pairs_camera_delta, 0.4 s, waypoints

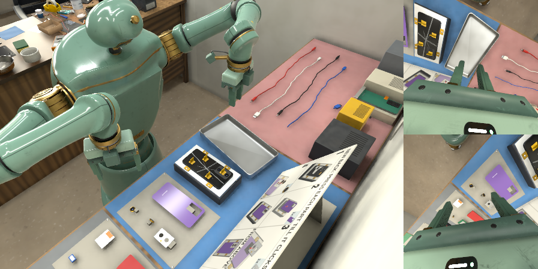R -218 94 738, 1 68 74, 96 -22 19, 90. L 107 -114 890, 1 68 74, 55 -62 56, 30. Base. Camera 790, -1 -68 -73

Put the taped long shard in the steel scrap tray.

R: position x=+23 y=+25 z=+1 rotation rx=-0.1 ry=+29.5 rz=+31.3 | L: position x=-30 y=+44 z=+3 rotation rx=-0.7 ry=-17.8 rz=-19.0 grip=-6 | base forward=+0 left=+0 turn_left=+0.0
